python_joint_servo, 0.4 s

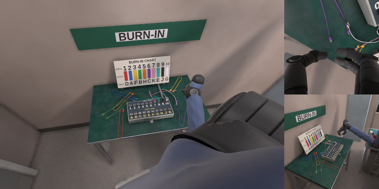R joints -7 10 41 114 24 -98 -78, 433 -756 137, 14 -32 -94, 96 29 5, 20, tips 0 -22 159, 15 21 160, -15 20 160. Torso joints 941. Base. Head -35 50. Camera 115 -52 952, 53 -36 -77, -57 -82 0
arm.servo_j([-0.122, 0.181, 0.718, 1.989, 0.419, -1.705, -1.363])
arm.gripper.move(0.020)
arm.move_thumb(0.000, -0.022, 0.159)
arm.move_index(0.015, 0.021, 0.160)
arm.move_middle(-0.015, 0.020, 0.160)
torso.move(0.941)
base.move(0.000, 0.000, 0.000)
head.move(-0.610, 0.874)

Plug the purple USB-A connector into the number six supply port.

arm.servo_j([0.045, 0.172, 0.879, 1.726, 0.291, -1.866, -1.763])
arm.move_middle(-0.015, 0.020, 0.161)
head.move(-0.607, 0.873)
